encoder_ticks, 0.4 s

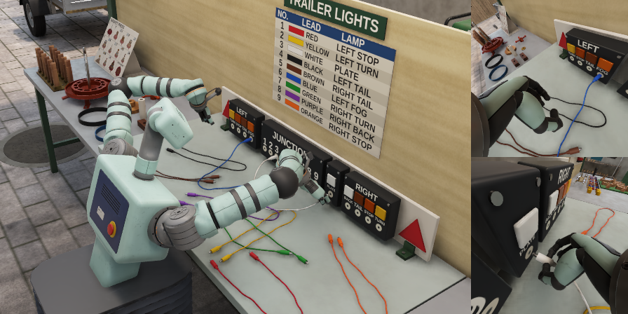R joints 124 44 -107 80 -135 97 -42, 714 -163 846, 54 14 -83, 0 -98 -17, 3, tips 15 28 90, 17 48 91, 6 38 52. L joints 146 92 -105 117 -129 114 -79, 540 313 992, 33 -30 -90, -16 -95 26, 12, tips 15 -22 90, 14 -57 91, 5 -37 62. Torso joints 97. Base. Camera -393 -1303 1918, 47 73 -50, 84 -54 0
3456,2550,830,2954,513,3152,1573,3,15,28,90,17,48,91,6,38,52,3710,3098,856,3378,586,3350,1152,12,15,-22,90,14,-57,91,5,-37,62,97,0,0,2048

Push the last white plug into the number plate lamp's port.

3448,2541,831,2926,516,3143,1561,0,16,35,87,17,41,87,6,38,52,3710,3098,856,3378,586,3350,1152,12,15,-22,90,14,-56,91,5,-37,63,97,0,0,2048
